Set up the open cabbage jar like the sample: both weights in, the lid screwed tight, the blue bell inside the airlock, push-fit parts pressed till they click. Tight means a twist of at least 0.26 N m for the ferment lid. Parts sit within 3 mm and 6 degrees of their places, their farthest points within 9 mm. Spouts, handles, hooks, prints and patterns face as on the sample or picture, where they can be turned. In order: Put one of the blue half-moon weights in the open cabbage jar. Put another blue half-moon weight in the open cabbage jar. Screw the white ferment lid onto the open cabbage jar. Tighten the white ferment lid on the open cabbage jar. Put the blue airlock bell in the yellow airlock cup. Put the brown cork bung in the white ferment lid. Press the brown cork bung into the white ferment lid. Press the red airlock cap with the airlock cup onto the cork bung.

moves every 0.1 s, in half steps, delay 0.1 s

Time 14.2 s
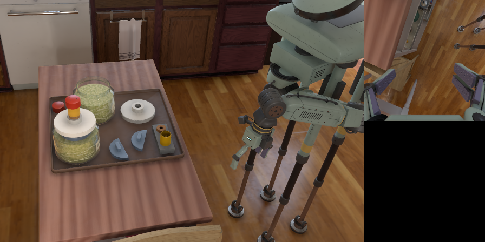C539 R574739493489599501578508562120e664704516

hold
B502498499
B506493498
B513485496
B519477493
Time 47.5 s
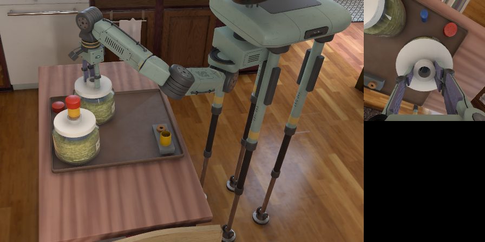C539 R436725574500600500454500589046e513701542

R500506500500566500500
R500506500500526500500
hold
hold
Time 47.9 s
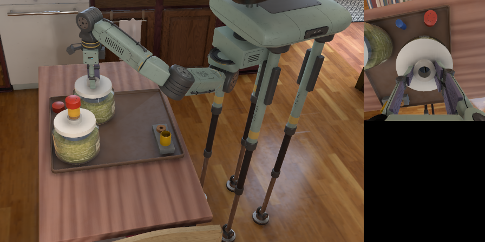C539 R436725574500600500493500600046e513700542

R500502500
R500502500500500500512
R500500500
hold
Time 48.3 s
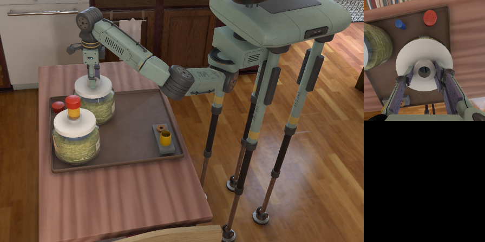C539 R436725574500600500493500600051e513700542

hold
R500500500500492500500
R500500500500458500500e505488503
R500500500500420500500
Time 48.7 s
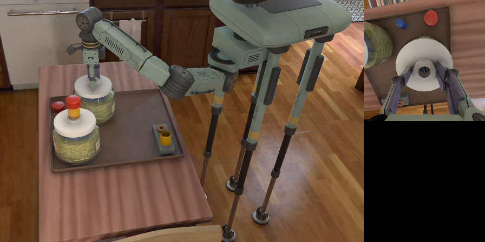C539 R436725574500600500480500598059e513699543

R500500500500402500500e511478504
R500500500500398500500
R500500500500396500500e513474507
R500500500500398500500
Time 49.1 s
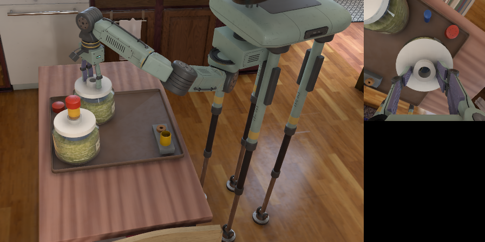C539 R436725574500600500424500565059e515696543

R500500500500398500500e512472509
R498500500500396500500e507486504
R500500500500396500500
R500500500500396500500e502498500
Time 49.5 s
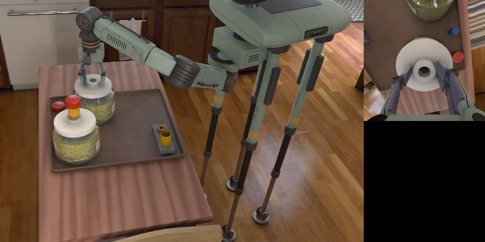C539 R436725574500600500400500495059e517691545

R500500500500398500500e498506498
R500500500500398500500
R498500500500396500500e498506498
R500500500500396500500
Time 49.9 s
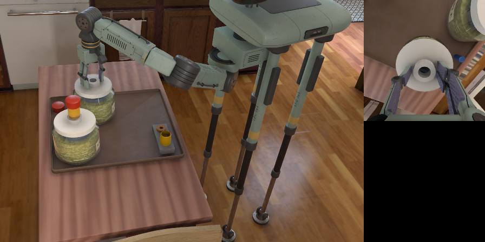C539 R436725574500600500438500421059e517691545

R500500500500396500500e502502498
R500500498500404500500e500502498
R500500500500438500500
R500500500500476500500
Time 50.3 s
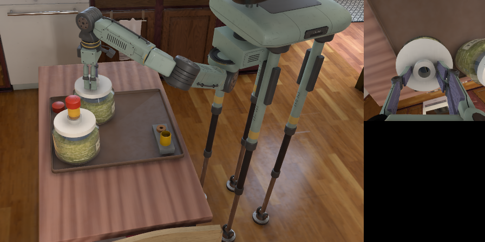C539 R436725574500600500498500400059e517691544

hold
R500500500500500500460
R500500500500500500460
R500500500500500500460
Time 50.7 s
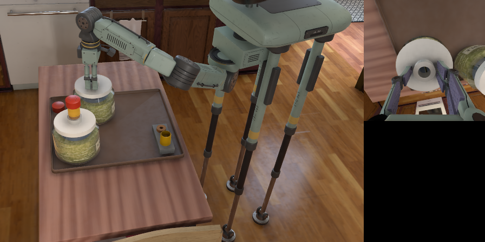C539 R436725574500600500500500400055e517691544

R500500500500500500460
R500500500500500500490
R500500500500502500490
R500500500500502500490
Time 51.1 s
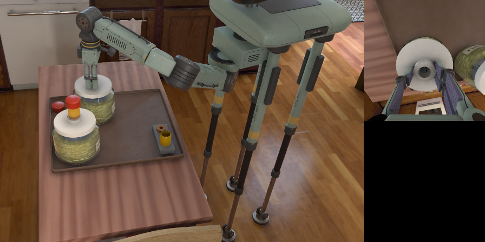C539 R436725574500600500500500400047e517691544

hold
R500500500500506500500
R500502500500540500500
R500502500500578500500
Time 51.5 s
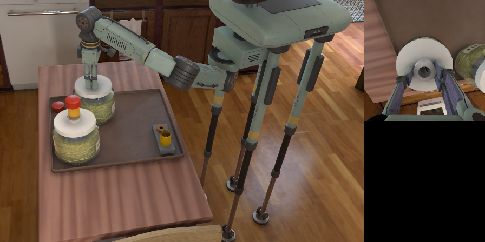C539 R436725574500600500488500401046e517692544

R500504500500596500500e489524494
R500504500500598500500
R500504500500598500500e491522494
R500506500500598500500
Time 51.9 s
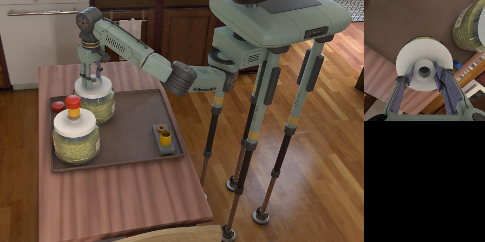C539 R436725574500600500426500433046e514698543

R500506500500598500500e491522494
R500508500500600500500
R500508500500600500500e502502498
R498508500500598500500e506496499
